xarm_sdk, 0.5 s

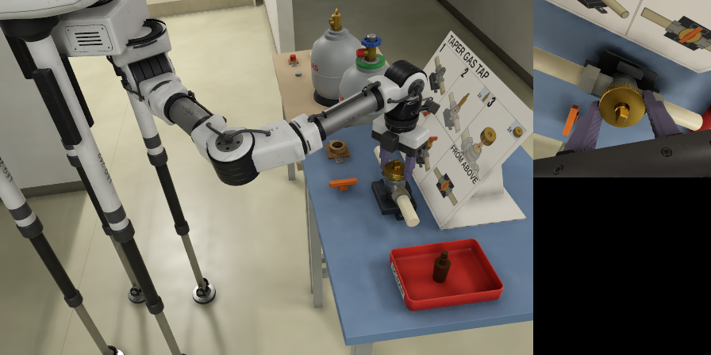R 809 -103 94, 1 0 -100, 76 -65 0, 51. Base. Camera 683 -939 784, -16 75 -64, 99 12 -10
arm.set_servo_cartesian([808.9, -103.3, 94.1, 179.9, -0.4, 49.1])
arm.set_gripper_position(396)
base.move(0.0, 0.0, 0.0)

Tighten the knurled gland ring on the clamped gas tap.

arm.set_servo_cartesian([808.4, -103.0, 94.1, 179.6, 0.1, 95.3])
arm.set_gripper_position(489)
